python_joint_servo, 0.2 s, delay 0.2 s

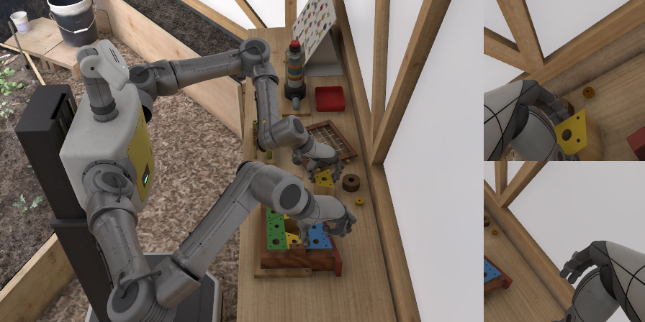R joints 65 85 -32 111 93 -80 24, 612 -384 342, 0 0 -100, 94 34 0, 66, tips 12 10 134, 25 92 135, 7 92 135, -11 43 71. L joints 82 42 -86 113 47 -83 104, 663 54 73, 0 0 -100, -98 -18 0, 48, tips 13 -17 134, 26 -80 135, 7 -82 135, -11 -43 67. Torso joints 646. Base. Camera 517 -1117 1268, -7 73 -69, 100 3 -7
right.servo_j([1.133, 1.490, -0.551, 1.934, 1.618, -1.400, 0.423])
right.gripper.move(0.066)
right.move_thumb(0.012, 0.010, 0.134)
right.move_index(0.025, 0.092, 0.135)
right.move_middle(0.007, 0.092, 0.135)
right.move_ring(-0.011, 0.043, 0.071)
left.servo_j([1.426, 0.741, -1.508, 1.968, 0.814, -1.444, 1.823])
left.gripper.move(0.048)
left.move_thumb(0.013, -0.017, 0.134)
left.move_index(0.026, -0.080, 0.135)
left.move_middle(0.007, -0.082, 0.135)
left.move_ring(-0.011, -0.043, 0.067)
torso.move(0.646)
base.move(0.000, 0.000, 0.000)

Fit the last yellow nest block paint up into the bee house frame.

right.servo_j([1.143, 1.489, -0.550, 1.928, 1.622, -1.408, 0.422])
right.move_ring(-0.011, 0.044, 0.071)
left.servo_j([1.458, 0.751, -1.504, 1.978, 0.847, -1.448, 1.821])
left.gripper.move(0.033)
left.move_thumb(0.014, -0.039, 0.130)
left.move_index(0.025, -0.068, 0.133)
left.move_middle(0.007, -0.069, 0.132)
left.move_ring(-0.011, -0.045, 0.063)
torso.move(0.642)
